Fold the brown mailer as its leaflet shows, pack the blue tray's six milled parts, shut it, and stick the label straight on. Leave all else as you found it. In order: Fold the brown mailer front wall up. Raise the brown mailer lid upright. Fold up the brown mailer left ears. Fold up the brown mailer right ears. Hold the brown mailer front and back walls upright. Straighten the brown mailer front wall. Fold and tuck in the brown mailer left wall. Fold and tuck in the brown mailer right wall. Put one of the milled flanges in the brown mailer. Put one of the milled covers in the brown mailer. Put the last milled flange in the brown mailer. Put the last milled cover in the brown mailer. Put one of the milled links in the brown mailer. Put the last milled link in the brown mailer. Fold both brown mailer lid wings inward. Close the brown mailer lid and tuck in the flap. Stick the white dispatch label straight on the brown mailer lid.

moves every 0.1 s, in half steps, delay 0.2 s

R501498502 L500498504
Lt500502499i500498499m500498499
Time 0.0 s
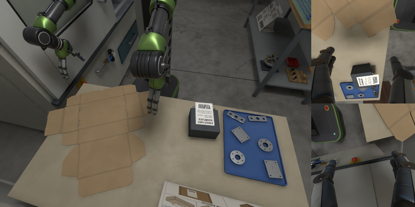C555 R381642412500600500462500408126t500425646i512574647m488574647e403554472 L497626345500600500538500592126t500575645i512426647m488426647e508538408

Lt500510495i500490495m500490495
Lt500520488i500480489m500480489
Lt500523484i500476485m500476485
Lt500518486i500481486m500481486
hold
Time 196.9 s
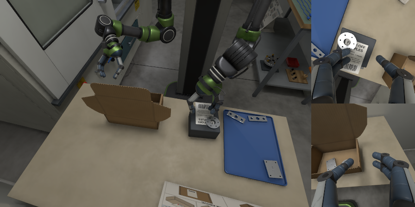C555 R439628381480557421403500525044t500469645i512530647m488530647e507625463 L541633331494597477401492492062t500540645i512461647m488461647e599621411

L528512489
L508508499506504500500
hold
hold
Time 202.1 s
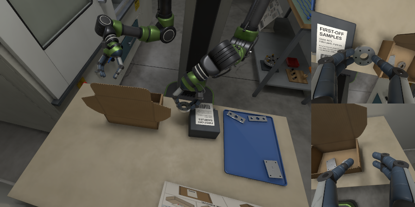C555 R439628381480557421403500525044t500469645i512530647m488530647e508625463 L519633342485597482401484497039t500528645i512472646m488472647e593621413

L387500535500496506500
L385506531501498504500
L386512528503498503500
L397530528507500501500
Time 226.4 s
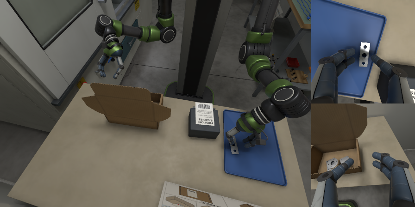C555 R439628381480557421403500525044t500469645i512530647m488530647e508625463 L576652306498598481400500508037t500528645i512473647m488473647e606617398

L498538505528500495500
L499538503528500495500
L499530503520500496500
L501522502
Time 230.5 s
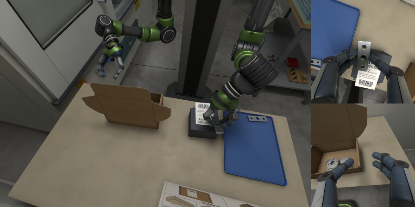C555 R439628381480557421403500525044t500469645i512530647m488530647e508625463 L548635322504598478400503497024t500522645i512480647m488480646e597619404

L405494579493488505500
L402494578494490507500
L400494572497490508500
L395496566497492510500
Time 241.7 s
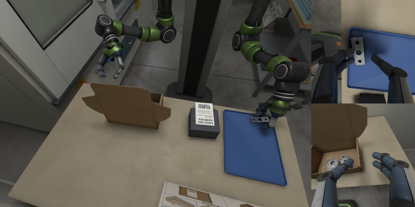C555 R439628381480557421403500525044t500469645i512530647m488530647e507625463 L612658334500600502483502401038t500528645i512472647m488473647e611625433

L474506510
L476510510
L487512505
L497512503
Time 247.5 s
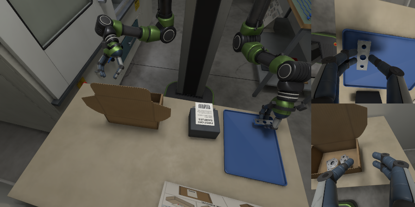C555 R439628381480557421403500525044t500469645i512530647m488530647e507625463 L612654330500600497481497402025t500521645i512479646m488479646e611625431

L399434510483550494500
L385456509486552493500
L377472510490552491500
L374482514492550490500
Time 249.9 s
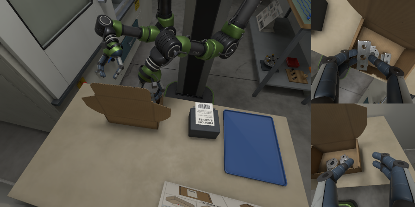C555 R438628381480557421403500525044t500469645i512530647m488530647e508625463 L483636354499598483402496483025t500521645i512479646m488479646e569611409

hold
hold
hold
hold
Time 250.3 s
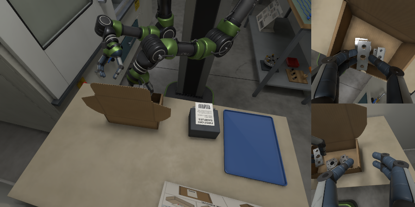C555 R438628381480557421403500525044t500469645i512530647m488530647e508625463 L477639356500599487401498483025t500521645i512479646m488479646e566609408

hold
L501530497506500500500
L501560493514500499500
L503582492521500498500
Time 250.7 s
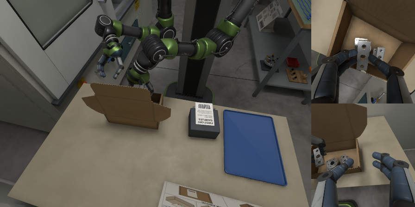C555 R439628381480557421403500525044t500469645i512530647m488530647e508625463 L477639356499599487401497483025t500521645i512479646m488479646e566609408

L501582493521500498500
L503564497514500499500
L502540499
L503518501
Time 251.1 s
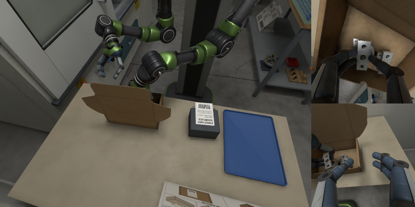C555 R439628381480557421403500525044t500469645i512530647m488530647e508625463 L477653354501600499401501483025t500521645i512479646m488479646e566608405

hold
hold
hold
Lt500497499i500502500m500503499
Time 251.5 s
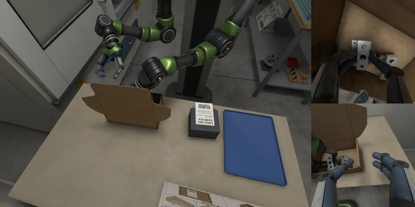C555 R439628381480557421403500525044t500469645i512530647m488530647e508625463 L477657354501600500401502483025t500521645i512479646m488479646e565607404

Lt500499500i500501500m500501500
Lt500501500i500499500m500499500
Lt500502500i500498500m500498500
Lt500504500i500497500m500497500
Lt500505500i500496500m500496500
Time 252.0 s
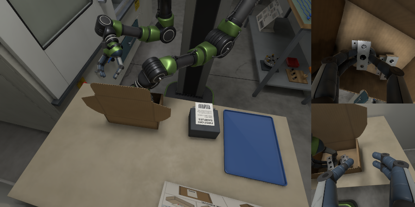C555 R439628381480557421403500525044t500469645i512530647m488530647e508625463 L477657354501600500401501483027t500522645i512478646m488478646e566608404

Lt500506500i500496500m500496500
Lt500506500m500497500
Lt500505501i500498500m500498500
Lt500504501
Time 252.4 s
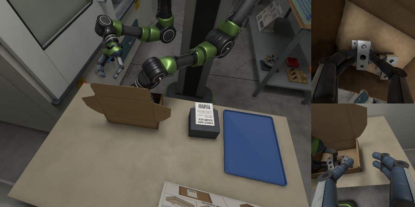C555 R439628381480557421403500525044t500469645i512530647m488530647e508625463 L477657354501600500401501483037t500528645i512473646m488474646e566608404

R504498500 L501490502498500501500m500499500
R513498495502500499500 L500446504490502502500
R523498488506500498500 L504400505482502503500t500499500
R530498484508500499500 L524380495477502501500t500498500
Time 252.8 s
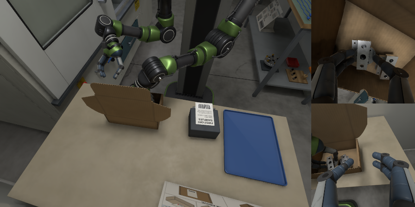C555 R439628381480557421403500525044t500469645i512530647m488530647e508625463 L477656354501600500401501483042t500532646i512472646m488473647e566608404

R535498484508498499500 L549396478477502501500
R535498484508498499500 L583434454480504499500t500498500
R536498483507498497500 L610470435484506498500
R536498483507500497500 L626494428488508496500
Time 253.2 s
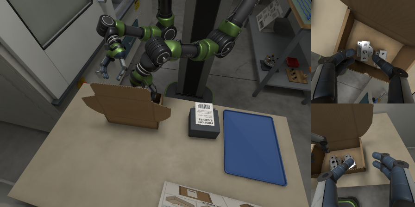C555 R444628378481562424403500524044t500469645i512530647m488530647e509625464 L483636351499599485401497485040t500530646i512472646m488472647e569611407

R537498485507500497500 L632504432490510496500
R535496486506500500500 L637508439491510495500
R534496488506500500500 L639508444490510497500
R536496488506500498500 L642506452490510497500
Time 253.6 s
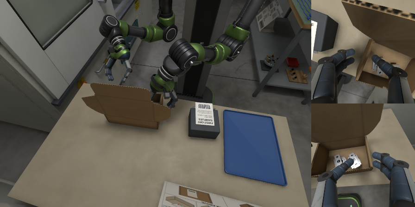C555 R451628375482566427403500524044t500469645i512530647m488530647e510624465 L506636337500597478400498491040t500529646i512472646m488472647e582616406

R536496488506500498500 L644504457488512498500
R537494490506500498500 L646502467487512499500
R537496490506500500500 L647502475485514500500
R538496491506500500500 L650498487485514500500
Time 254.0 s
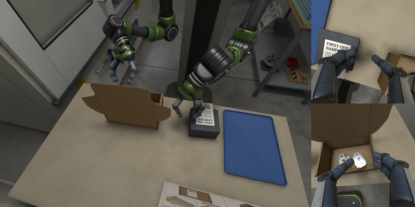C555 R457628372482569430403500524044t500469645i512530647m488530647e510624466 L532637329499596471400498498040t500529646i512472646m488472647e595620410

R536494492 L651494496483514500500
R536494492504500499500 L651488506479514502500
R536494494506500498500 L649484516475516501500
R536492494 L644476531470516501500
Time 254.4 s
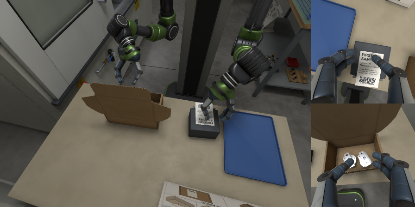C555 R463627370483571432403500525044t500469645i512530647m488530647e511624468 L559636326494592461400497508040t500529646i512472646m488472647e606624420

R536492494504500499500 L640466543468518502500
R537492496504500499500 L631454558464518501500
R533494497504500499500 L615448562461516500500
R523494499 L575460548470510501500
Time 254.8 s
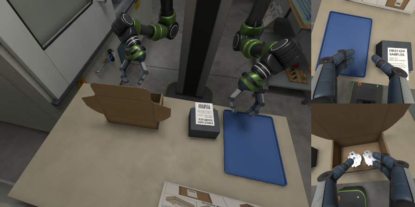C555 R470626369483573434403500525044t500469645i512530647m488530647e511624470 L584630332487582445402497520040t500529646i512472646m488472647e611625436

hold
hold
L500500500499500498500
hold
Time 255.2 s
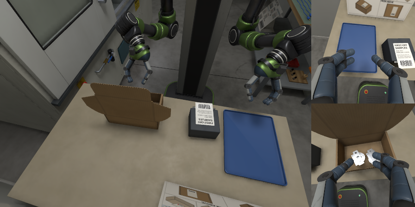C555 R473626369483574435403500525044t500469645i512530647m488530647e511624470 L594625338483574435403499525040t500529646i512472646m488472647e609624445

hold
L501498504
R501490502e500490500 L501490504e501490497
R501474502e500474500 L501474502e501474497
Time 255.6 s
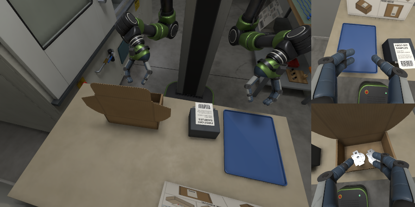C555 R473626369484574435403500525044t500469645i512530647m488530647e511624470 L594625338483574435403500525040t500529646i512472646m488472647e609624445

R501456502e499460498 L500454500e500460496
R501442502e496452495 L501442502e501454493
R501442502e496452495 L501442502e501452493
R501444502e497452497 L501444504e500452496
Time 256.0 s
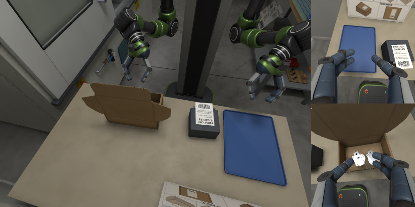C555 R473619368484574435403500525044t500469645i512530647m488530647e511618470 L594618338484574435403500524040t500529646i512472646m488472647e609618445

R501450502e499452498 L501450502e501452497
R501452502e500452500 L501454502e500452500
R501464502e504452505 L501464502e500452506
R501480502e505466507 Le499466507
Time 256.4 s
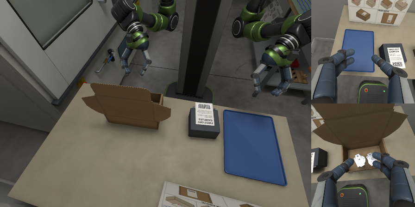C555 R473611368484574435403500525044t500469645i512530647m488530647e510612469 L594610338484574435403500525040t500529646i512472646m488472647e610612444

hold
R500498504
hold
hold
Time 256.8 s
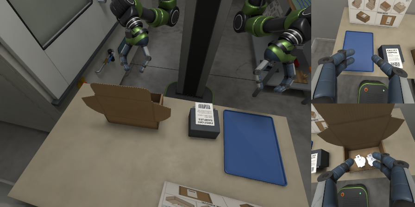C555 R473607369484574435403500525044t500469645i512530647m488530647e511605470 L594607338484574435403500524040t500529646i512472646m488472647e609605445

hold
B500499500
B498493501
R501498502 B494481503
R497498503500500500500 B491469505
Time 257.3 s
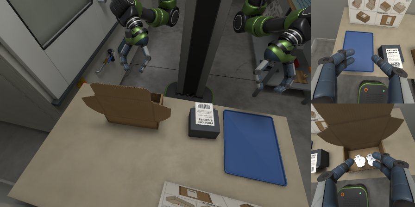C555 R472607369483574435403500525044t500469645i512530647m488530647e510605471 L594607338483574435403500524040t500529646i512472646m488472647e608606446

B488458507
B485450508
B483444508
B483441509
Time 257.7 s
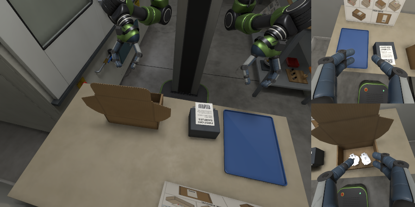C555 R458607376485574435403500523044t500469645i512530647m488530647e494606479 L580607348485574435403500522040t500529646i512472646m488472647e593605456

B483440510
B484442509
B485447508
B487455507
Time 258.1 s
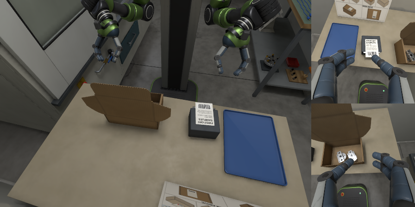C555 R437607387487574434402500520044t500469645i512530647m488530647e470606490 L560607362487574434402500520040t500529646i512472646m488472647e570606470

B489464506
R506498500 B492475504
B496488502
hold
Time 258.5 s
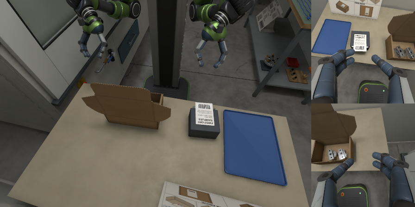C555 R423607394488574434402501518044t500469645i512530647m488530647e455606498 L546606371488574434402500518040t500529646i512472646m488472647e555606479

hold
hold
hold
hold
